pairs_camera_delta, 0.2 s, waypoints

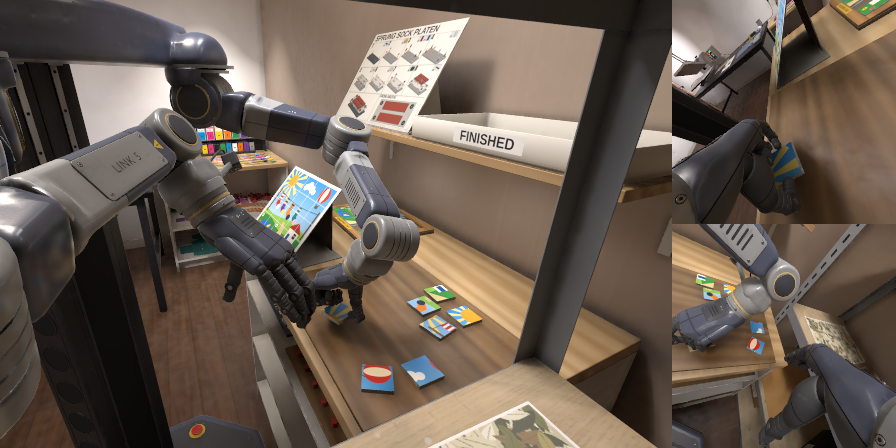R -94 106 478, -1 92 39, 97 11 -23, 96, tips 15 -12 123, 21 106 124, 4 106 125, -13 107 122, -28 104 102. L 7 175 684, -2 92 39, 70 29 -65, 28, tips 16 -17 107, 16 -77 108, 6 -44 65, -10 -41 59, -21 -41 53. Base. Camera 458, 1 -92 -39

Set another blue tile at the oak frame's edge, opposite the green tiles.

R: position x=+0 y=+0 z=+0 rotation rx=-0.1 ry=+0.0 rz=+0.0 | L: position x=+9 y=-4 z=+6 rotation rx=-0.2 ry=-14.3 rz=-6.1 grip=-15 thumb thumb_x=+0 thumb_y=-5 thumb_z=-1 index index_x=+1 index_y=+5 index_z=-1 middle middle_x=+0 middle_y=-1 middle_z=-1 ring ring_x=+0 ring_y=+0 ring_z=+0 little little_x=+0 little_y=+0 little_z=+0 | base forward=+0 left=+0 turn_left=+0.0
